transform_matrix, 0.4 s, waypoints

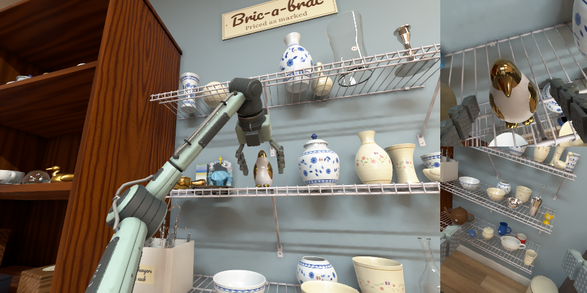R 338 -250 1123, 44 87 -24, 89 -45 4, 116. L 489 532 1209, 58 53 -62, 67 -74 0, 88. Camera 105 70 1101, 45 85 29, 88 -47 0
right matrix: 0.073 0.894 0.441 0.338 0.227 -0.446 0.866 -0.250 0.971 0.037 -0.235 1.123; gripper: 0.116
left matrix: 0.460 0.668 0.585 0.489 0.413 -0.744 0.525 0.532 0.786 0.000 -0.618 1.209; gripper: 0.088

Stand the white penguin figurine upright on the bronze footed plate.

left matrix: 0.459 0.668 0.585 0.501 0.413 -0.744 0.526 0.543 0.786 0.000 -0.618 1.198; gripper: 0.041
